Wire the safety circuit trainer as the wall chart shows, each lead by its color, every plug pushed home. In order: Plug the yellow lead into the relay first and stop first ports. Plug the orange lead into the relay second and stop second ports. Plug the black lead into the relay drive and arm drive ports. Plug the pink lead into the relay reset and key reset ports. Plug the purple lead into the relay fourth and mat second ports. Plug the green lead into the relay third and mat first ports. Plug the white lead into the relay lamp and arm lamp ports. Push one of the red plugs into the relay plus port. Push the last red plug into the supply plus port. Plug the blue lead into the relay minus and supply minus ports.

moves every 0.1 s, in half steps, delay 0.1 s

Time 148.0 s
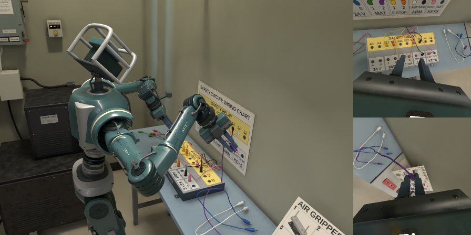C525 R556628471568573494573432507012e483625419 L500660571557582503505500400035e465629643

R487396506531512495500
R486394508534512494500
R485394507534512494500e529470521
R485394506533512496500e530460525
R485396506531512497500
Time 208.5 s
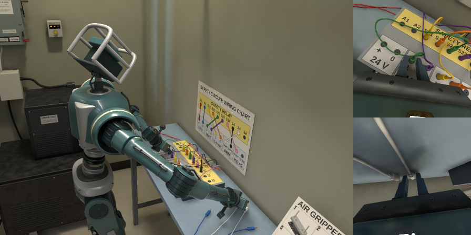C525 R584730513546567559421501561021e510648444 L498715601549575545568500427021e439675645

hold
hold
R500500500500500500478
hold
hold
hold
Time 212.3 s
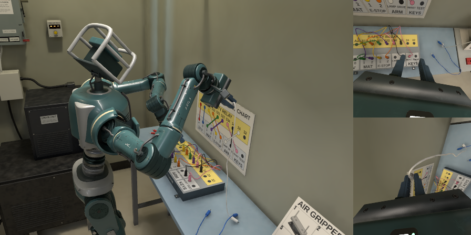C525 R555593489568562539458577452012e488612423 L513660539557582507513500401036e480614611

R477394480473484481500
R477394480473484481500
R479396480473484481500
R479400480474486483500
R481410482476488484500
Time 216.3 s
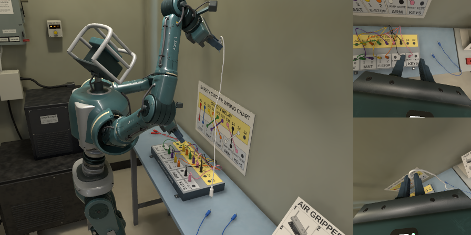C525 R539545497571556543523539411012e490582442 L513661539557582507513500401036e480614611

R476504569484468489500e511490518
R478504569486470487500e509492518
R478504567486470485500
R478502567486470485500
R478502567486470485500
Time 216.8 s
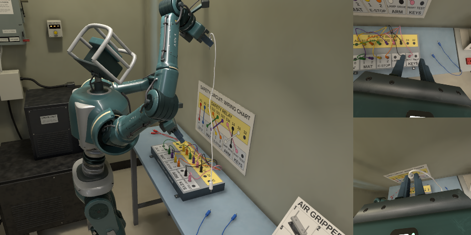C525 R533546515563556554551522417012e493579446 L513661539557582507513500401036e480614611

R479504565488472486500
R482504558490474488500
R483502550492478488500
R487502542494482489500e504492515
R488500534495484491500e500492510
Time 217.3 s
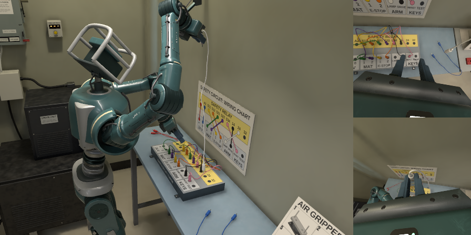C525 R528547532556555563572507431012e496577453 L513660539557582507513500401036e480614611

R489500527495488493500
R495500519497492495500
R498502514497494495500
R499500508498496498500
hold
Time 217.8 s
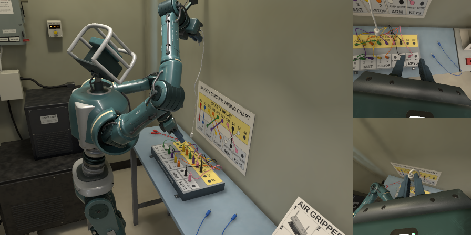C525 R525547539552554566579499438012e497576455 L513661539557582507513500401036e480614611

hold
hold
hold
hold
hold
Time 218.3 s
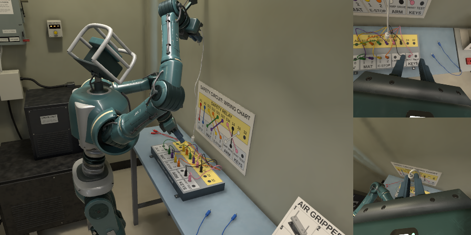C525 R525547539552554566579499439012e497576455 L513661539557582507513500401036e480614611

hold
hold
hold
hold
hold
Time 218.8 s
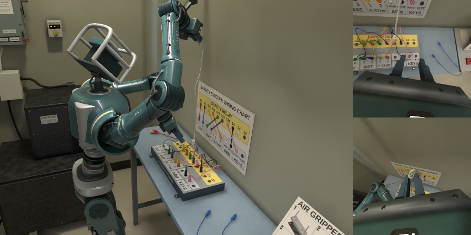C525 R525547539552554566579499439012e497576455 L513661539557582507513500401036e480614611

hold
hold
hold
hold
hold
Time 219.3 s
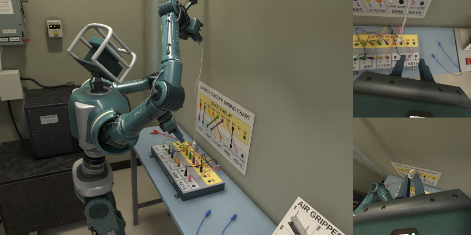C525 R525547539552554566579499439012e497576455 L513660539557582507513500401036e480614611

hold
hold
hold
hold
hold
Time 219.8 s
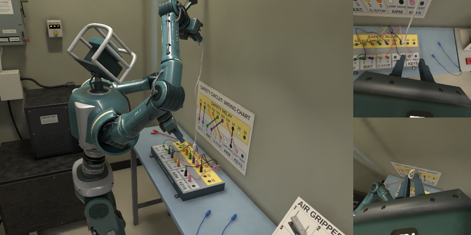C525 R525547539552554566579499439012e497576455 L513661539557582507513500401036e480614611

hold
hold
hold
hold
hold
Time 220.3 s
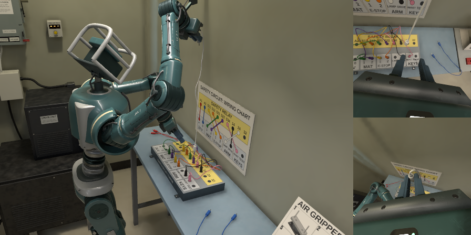C525 R525547539552554566579499439012e497576455 L513661539557582507513500401036e480614611

hold
hold
hold
hold
hold
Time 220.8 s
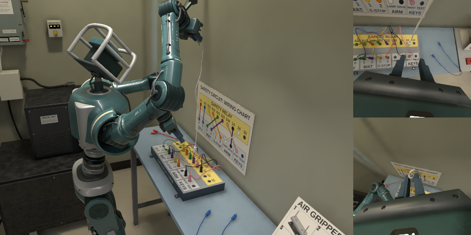C525 R525547539552554566579499439012e497576455 L513661539557582507513500401036e480614611

hold
hold
hold
hold
hold
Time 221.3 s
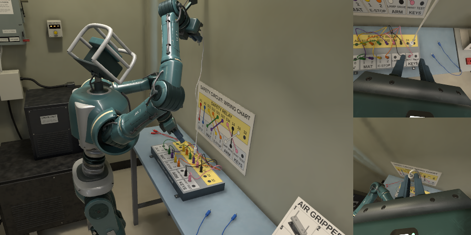C525 R525547539552554566579499439012e497576455 L513661539557582507513500401036e480614611

hold
L513514508502500500500
L528528515
L544542518
L553550519
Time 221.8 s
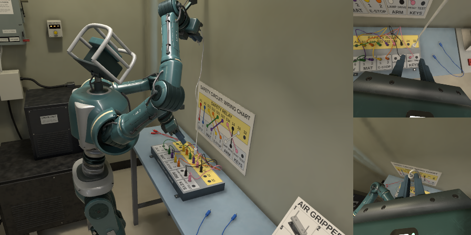C525 R525547539552554566579499439012e497576455 L515663540557582508513500401036e480616612

L554554515
L551550511
L540538505
L528528505e501506496
L514514502e500498498
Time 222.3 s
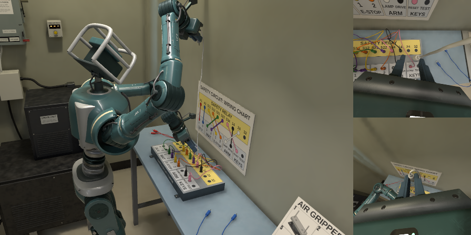C525 R525547539552554566579499439012e497576455 L529676544557582508514500401036e480624613

Le500500500
hold
hold
hold
hold
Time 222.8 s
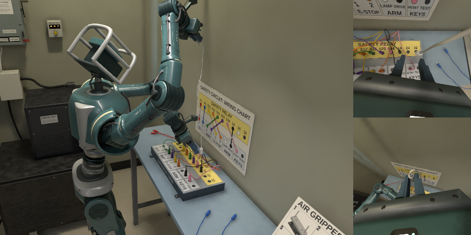C525 R525547539552554566579499439012e497576456 L531678544557582508513500401036e480624613

hold
L500500500500498500464
hold
L500500498500500500500
hold
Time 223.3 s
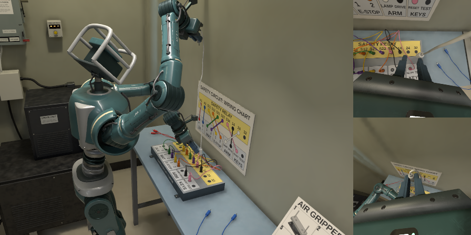C525 R525547539552554566579499439012e497576456 L531678544557582508514500401022e480624612

hold
hold
hold
hold
hold
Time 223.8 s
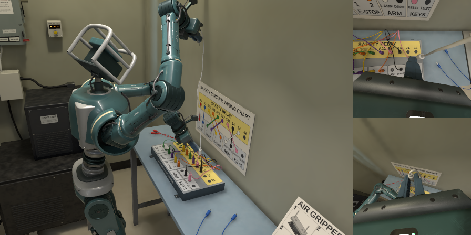C525 R525547539552554566579499439012e497576456 L531678544557582508514500401000e480624612

hold
hold
hold
L500500500500500500536
hold
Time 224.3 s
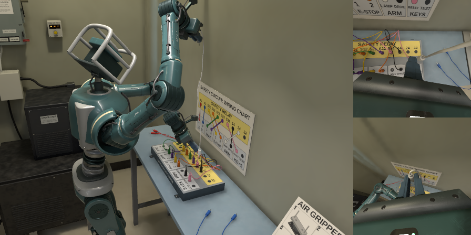C525 R525547539552554566579499439012e497576456 L531678544557582508514500401000e480624612

hold
hold
hold
hold
hold
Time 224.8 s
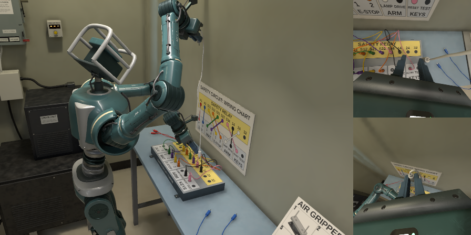C525 R525547539552554566579499439012e497576456 L531678544557582508514500401036e480624612

hold
L496496499
L486488498
L473474493
L458458487
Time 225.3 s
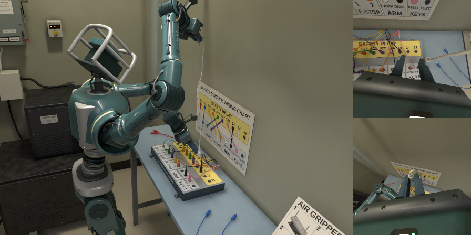C525 R525547539552554566579499439012e497576456 L529677544557582508514500401036e480623612

L446446483
L440442482
L446448485
L459462489500500500500
L475476494
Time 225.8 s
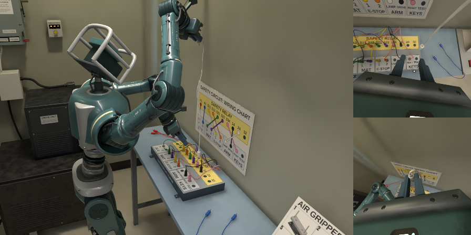C525 R525547539552554566579499439012e497576456 L516664540557582508514500401036e480616611

hold
hold
hold
hold
L512510492
